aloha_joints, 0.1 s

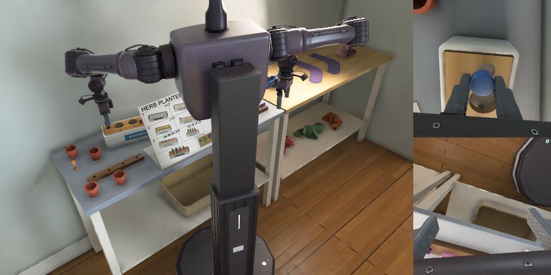R joints 69 101 -91 128 -70 -10 71, 278 -400 197, 0 0 -100, -70 72 0, 110. L joints 82 54 -112 66 -62 7 21, 517 434 121, -1 0 -100, 99 11 -1, 28. Torso joints 869. Base. Camera -915 315 985, 78 -21 -59, -29 -96 -4
[1.432, 0.940, -1.949, 1.152, -1.090, 0.121, 0.367, 0.25, 1.197, 1.755, -1.593, 2.227, -1.215, -0.181, 1.238, 1.00, 0.869, 0.000, 0.000, 0.000]

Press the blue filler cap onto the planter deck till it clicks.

[1.418, 0.908, -1.952, 1.094, -1.078, 0.136, 0.350, 0.18, 1.196, 1.757, -1.594, 2.229, -1.214, -0.182, 1.237, 1.00, 0.869, 0.000, 0.000, 0.000]
